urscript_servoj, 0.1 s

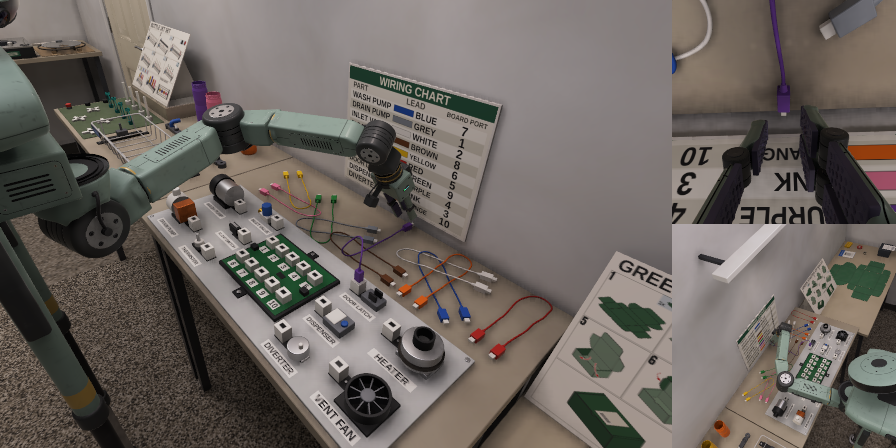R joints -19 101 87 87 107 80 114, 860 -254 926, 51 -5 -86, 9 100 0, 27. Torso joints 617. Base. Camera 159 -737 1450, 57 60 -57, 74 -67 3
servoj([-0.3263, 1.7698, 1.5239, 1.5137, 1.8607, 1.3882, 1.9975])
rq_move(197)
set_torso([0.617])
set_base([0.000, 0.000, 0.0000])

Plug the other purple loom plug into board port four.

servoj([-0.3269, 1.7344, 1.5695, 1.5384, 1.9128, 1.3516, 1.9513])
